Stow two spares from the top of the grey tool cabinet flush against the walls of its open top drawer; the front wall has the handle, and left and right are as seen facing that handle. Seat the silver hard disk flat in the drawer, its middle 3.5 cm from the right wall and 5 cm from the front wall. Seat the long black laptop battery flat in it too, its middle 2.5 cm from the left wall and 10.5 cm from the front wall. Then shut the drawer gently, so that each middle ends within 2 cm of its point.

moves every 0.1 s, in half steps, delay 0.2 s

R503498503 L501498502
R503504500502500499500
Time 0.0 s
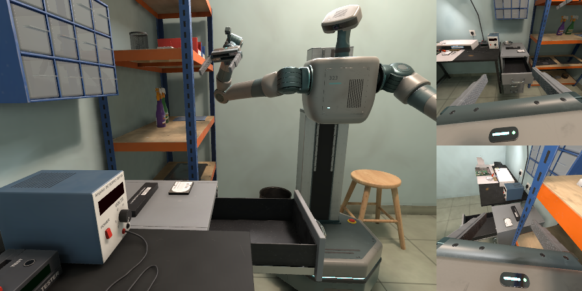C514 R497485511464553423410504544128e509510621 L647528391406532510507488599128e737552451

R505512496503500495500
R508532491505500488500
R513554484509498480500
R516578479513498469500
R521594472518498462500
R524606470520498458500e486494486
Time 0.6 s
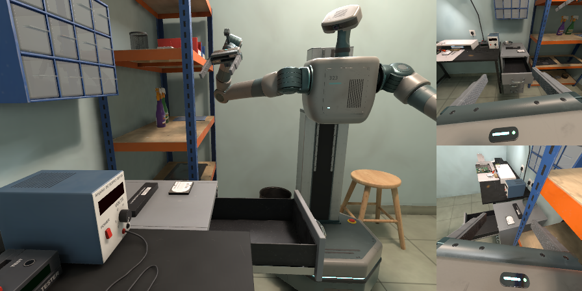C514 R498491509469558425411509544128e509510621 L647528391406532510507488599128e736552451

R529610469523498458500e479494481
R529614469523500458500e479494481
R530616468523502458500e477492478
R530618468524504460500e472486469 L504498502
R531622465524504463500e469484466
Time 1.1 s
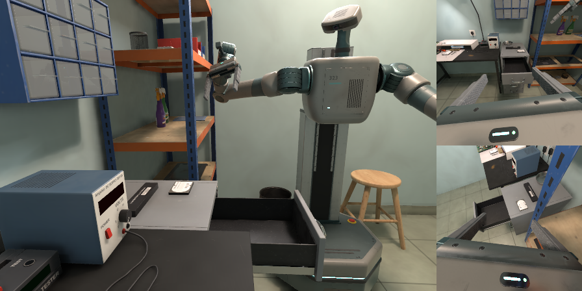C514 R502511503487573433415526545128e507509618 L647528391406532510507488599128e736552451

R525624461523506468500e464484459
R520626458521508475500e462484454
R512624454519510482500e458486449
R505622452515514490500e459490446
R494622448512516498500e457488437
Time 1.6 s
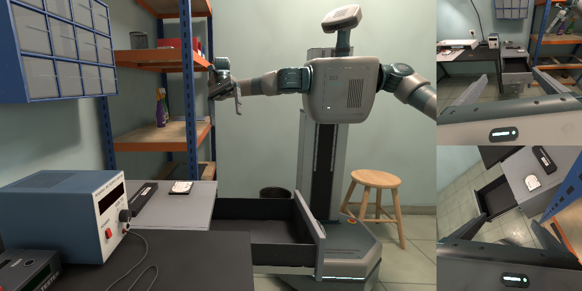C514 R507539494506585447426539554128e499506610 L647528391406532510507488599128e737552451

R484620446506518508500e458492433
R474614443501520517500e460500432
R468606441497522525500e459506428
R460592442494524531500
R454578444489526534500
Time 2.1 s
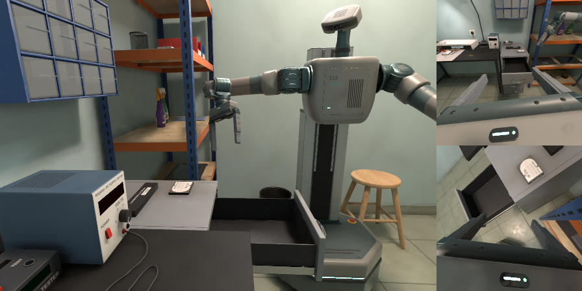C514 R505564482499588453433534565128e491505597 L647528391406532510507488599128e737552451

R454562450486526540500
R453546456484526541500
R457528460482524541500e467494409
R458514467482524541500e466482399
R464504475480522539500e470476390
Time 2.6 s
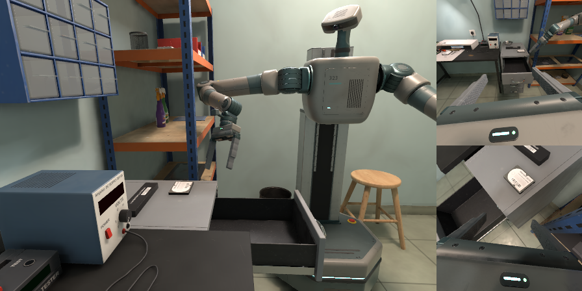C514 R495580472469581450438523575128e483505580 L647528391406532510507488599128e737552451

R468494480479522541500e471474379
R473486483479520541500e475478371
R477478488479520541500
R482474494479520538500
R487472497481518534500
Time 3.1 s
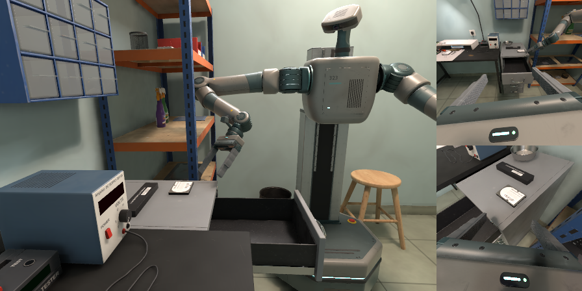C514 R488580467441561447445517582128e478501557 L647528391406532510507488599128e737552451

R492474499484514528500e500512412
R496480501489510522500e502516436
R497488503493506514500
hold
hold
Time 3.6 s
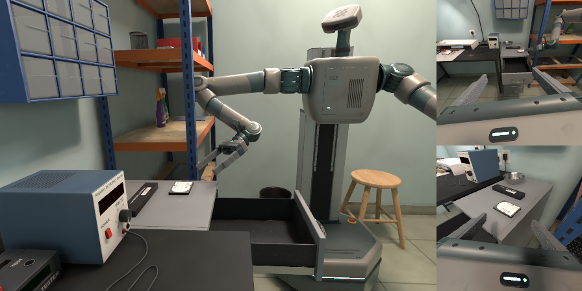C514 R486576466425541448450516585128e477503541 L647528391406532510507488599128e737552451

R501496502
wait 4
R501496502
R503494503
hold
hold
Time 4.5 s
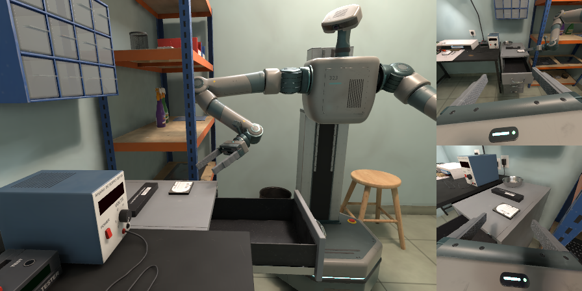C514 R485576466424539448450516585128e477503541 L647528391406532510507488599128e737552451

hold
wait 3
Re503506500
hold
Re501510507
hold
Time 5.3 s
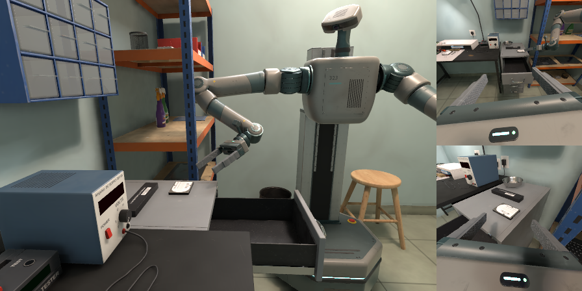C514 R486575467424539448450516585128e477504541 L647528391406532510507488599128e737552451

R501498502
Re501510504 Le497500500
hold
hold
Re504508505
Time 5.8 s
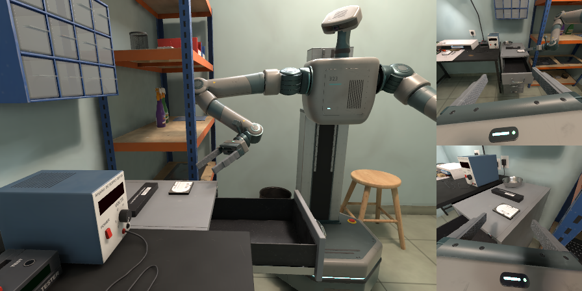C514 R486575466424539448450516585128e477505543 L647528391406532510507488599128e737552451

hold
Re504510507
hold
hold
Re504510505
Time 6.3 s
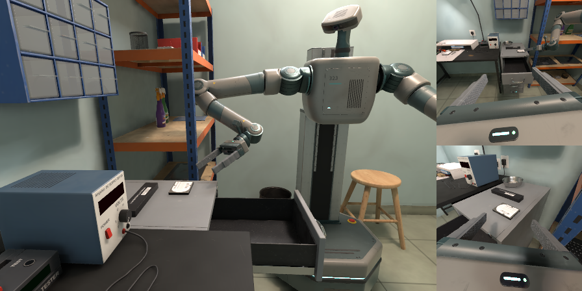C514 R486576467424539448451516585128e477506544 L647528391406532510507488599128e737552451

hold
hold
Re502510509
hold
hold
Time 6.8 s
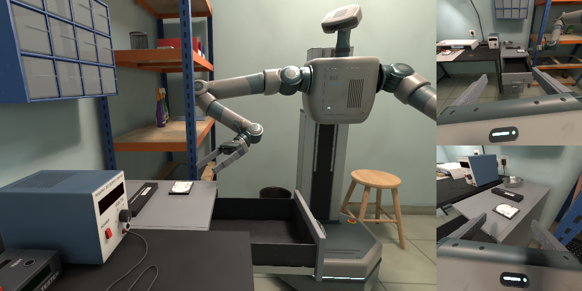C514 R486575466424539448450516585128e478507545 L647528391406532510507488599128e737552451

hold
Re502512506
hold
Re503516510
hold
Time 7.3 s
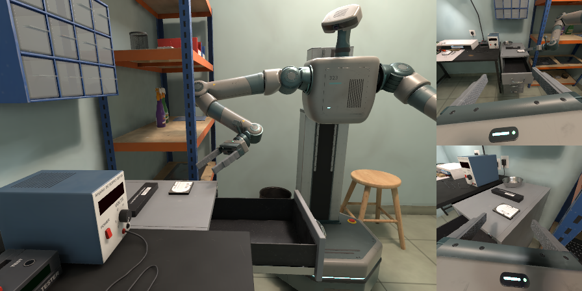C514 R486576466424539448450516585128e478508546 L647528391406532510507488599128e737552451

Re503516513
hold
hold
Re504518512
hold
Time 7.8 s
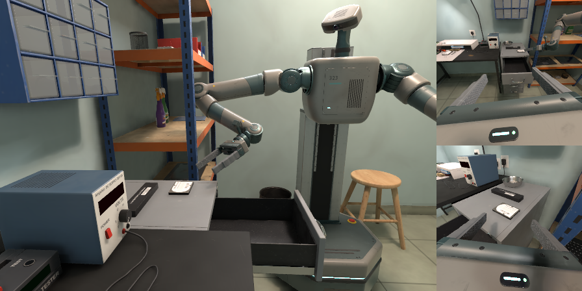C514 R485576467424539448451516585128e478510549 L647528391406532510507488599128e737552451

Re505524519
hold
Re508528522
Re509532526
Re511538532
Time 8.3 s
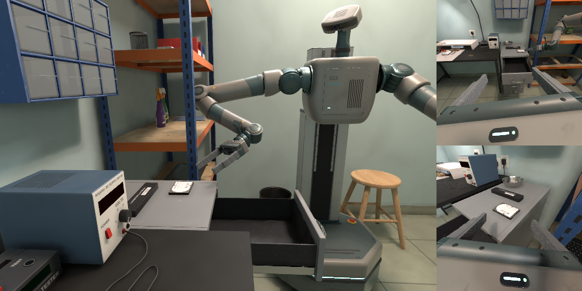C514 R486576466424539448451516585128e479513551 L647528391406532510507488599128e737552451

R501498502e512544534
Re513542531
hold
R501496502
hold
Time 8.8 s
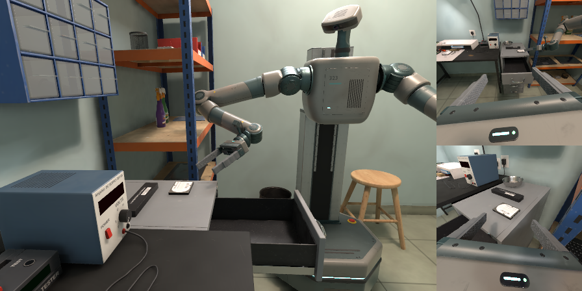C514 R486576466424539449451516585128e480519557 L647528391406532510507488599128e737552451

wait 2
L501496502
Re505508503 L501492502e500492500
R501498502e508510506 L501486502e500486500
Re510510510 L503478503e500478500
Re512508511 L503472503e498472501
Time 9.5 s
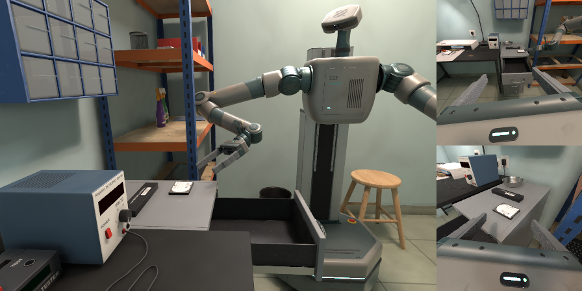C514 R486576466424539448450516585128e481521558 L647527391406532510507488599128e737551451

Re514506511 L503464503e498466501
Re516504513 L501458502e497460500
R503500503e517502512 L501454502e499454498
Re517498512 L501450502e499450498
Re520496512 L503446503e499448498
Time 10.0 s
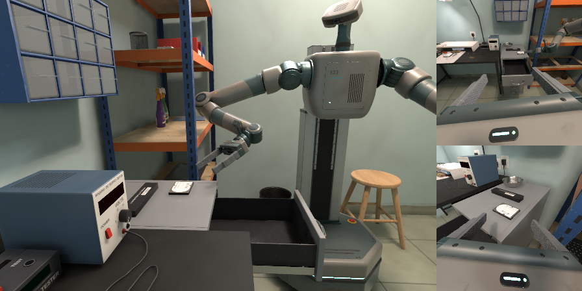C514 R486576466424539449451516585128e484521561 L647520391406532510507488599128e737544451

Re520494512 L503444503e499446498
Re522492511 L503442503e499444498
R501498502e520490509 L501440502e499444498
Re521488506 L501440502e499444498
Re521488506 L501444502e499446498
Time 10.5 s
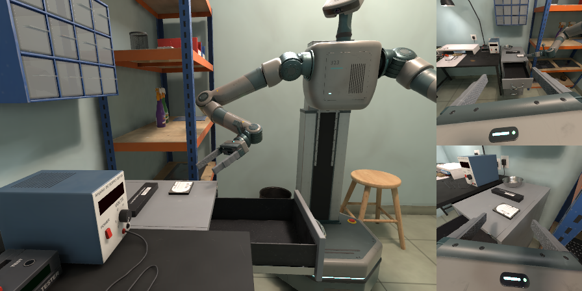C514 R486576466424539449451516585128e487519563 L647509391406532510507488599128e737533451

Re521486506 L503446503e497448500
Re521486506 L504450502e498448501
Re521484504 L504454502e498452501
R503496503e518486503 L501460502e498458501
Re514488501 L501466502e498466501
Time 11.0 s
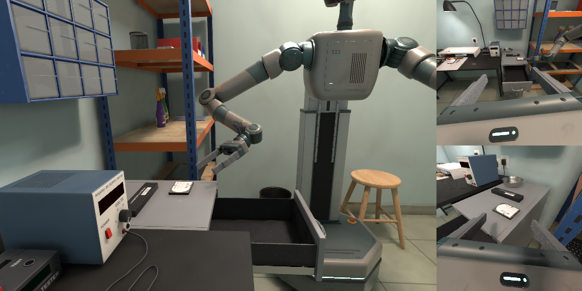C514 R485576466424539448451516585128e492516565 L647499391406532510507488599128e737523451

R501496502e511492501 L501472502e497474500
Re507494499 L503480503e497480500
R501496502 L503486503
hold
hold
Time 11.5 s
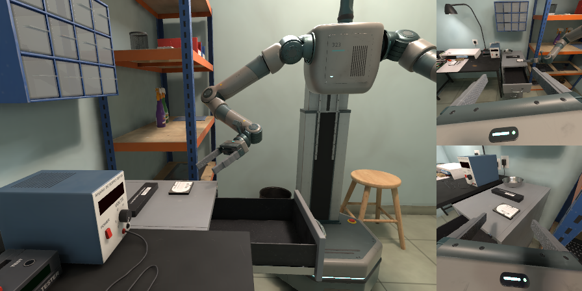C514 R485576466424539448450516585128e494514566 L647494391406532510507488599128e737517451

hold
R506494501502504499500
R512490498504508499500
R522484495507516499500
R529478492510524500500
R540472488513532497500
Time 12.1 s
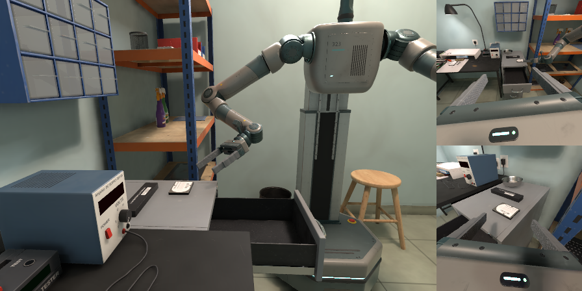C514 R486575466423540450452516586128e494515565 L647493391406532510507488599128e737517451

R543468486515538496500
R542468481516542492500
R538470480515542490500e571586401
R527474476513538487500e605604420
R517478476510534484500e643622438
